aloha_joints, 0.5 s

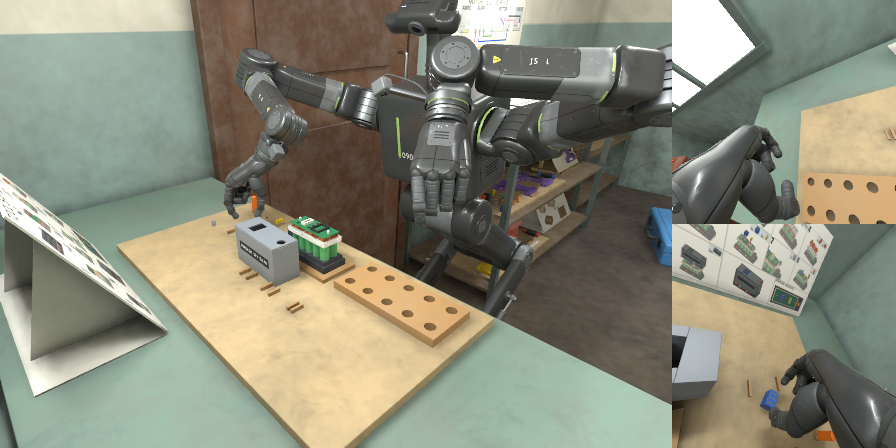R joints 126 38 -117 117 69 -88 117, 504 -192 70, 0 -1 -100, 79 -62 0, 21, tips 15 21 124, 15 72 125, 6 44 74, -10 40 66, -22 39 59. L joints 148 56 -116 117 82 -89 86, 483 285 210, 0 0 -100, -86 -50 0, 21, tips 16 -22 106, 17 -72 107, 6 -44 74, -10 -40 66, -21 -39 60. Torso joints 176. Base. Camera 952 608 468, -61 -67 -43, -74 68 -1
[2.576, 0.976, -2.028, 2.046, 1.434, -1.555, 1.495, 0.21, 0.016, -0.022, 0.106, 0.017, -0.072, 0.107, 0.006, -0.044, 0.074, -0.010, -0.040, 0.066, -0.021, -0.039, 0.060, 2.191, 0.655, -2.038, 2.047, 1.212, -1.534, 2.041, 0.22, 0.015, 0.021, 0.124, 0.015, 0.072, 0.125, 0.006, 0.044, 0.074, -0.010, 0.040, 0.066, -0.022, 0.039, 0.059, 0.176, 0.000, 0.000, 0.000]

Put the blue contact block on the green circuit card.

[2.577, 0.976, -2.027, 2.045, 1.435, -1.556, 1.494, 0.22, 0.016, -0.022, 0.106, 0.016, -0.072, 0.107, 0.006, -0.044, 0.074, -0.010, -0.040, 0.066, -0.021, -0.039, 0.059, 2.163, 0.648, -2.063, 2.048, 1.177, -1.513, 2.068, 0.22, 0.015, 0.022, 0.124, 0.015, 0.072, 0.125, 0.006, 0.044, 0.074, -0.010, 0.039, 0.066, -0.022, 0.039, 0.059, 0.175, 0.000, 0.000, 0.000]
